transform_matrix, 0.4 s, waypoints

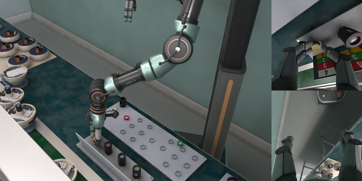R 432 -237 266, 0 0 -100, 0 100 0, 126, tips 0 -75 146, 12 74 147, -12 74 147. L 401 476 30, 11 6 -99, -46 89 0, 22, tips 0 20 145, 12 -18 146, -12 -19 147. Base. Camera 61 1229 893, 18 -77 -61, -97 -23 1
right matrix: -1.000 0.000 -0.002 0.432 0.000 1.000 -0.002 -0.237 0.002 -0.002 -1.000 0.266; gripper: 0.126; thumb: 0.000 -0.075 0.146; index: 0.012 0.074 0.147; middle: -0.012 0.074 0.147
left matrix: -0.882 -0.459 0.111 0.401 -0.455 0.889 0.059 0.476 -0.126 0.001 -0.992 0.030; gripper: 0.022; thumb: 0.000 0.020 0.145; index: 0.012 -0.018 0.146; middle: -0.012 -0.019 0.147
base: 0.000 0.000 0.000

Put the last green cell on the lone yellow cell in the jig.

right matrix: -1.000 0.000 -0.001 0.432 0.000 1.000 -0.001 -0.237 0.001 -0.001 -1.000 0.266
left matrix: -0.880 -0.466 0.092 0.398 -0.463 0.885 0.055 0.476 -0.107 0.005 -0.994 0.062; gripper: 0.037; thumb: 0.000 0.028 0.145; index: 0.012 -0.026 0.146; middle: -0.012 -0.027 0.147
